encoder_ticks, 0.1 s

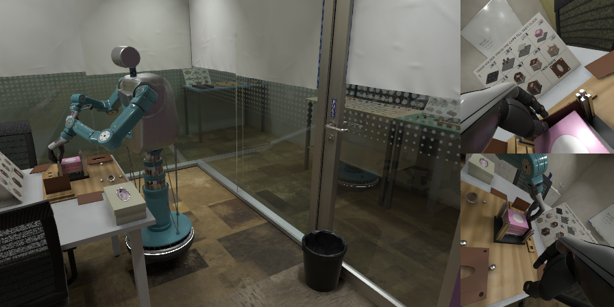R joints 21 53 -12 126 66 -77 -6, 418 -249 951, 0 0 -100, 71 71 0, 17, tips 15 24 124, 15 69 125, 6 44 74. L joints 53 14 -63 94 13 -85 66, 539 28 878, 4 -6 -100, -100 -6 -4, 3, tips 15 -36 125, 27 -52 125, 4 -56 125. Torso joints 319. Base. Camera 530 2005 1517, -45 -82 -34, -87 49 -2
2292,2648,1906,3481,2798,1170,1982,17,15,24,124,15,69,125,6,44,74,2654,2202,1335,3114,2195,1084,2804,3,15,-36,125,27,-52,125,4,-56,125,319,0,0,2048

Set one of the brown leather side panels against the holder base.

2292,2648,1906,3481,2798,1170,1982,17,15,23,124,15,69,125,6,44,75,2653,2203,1335,3115,2195,1084,2804,6,15,-35,124,27,-54,125,4,-58,124,319,0,0,2048
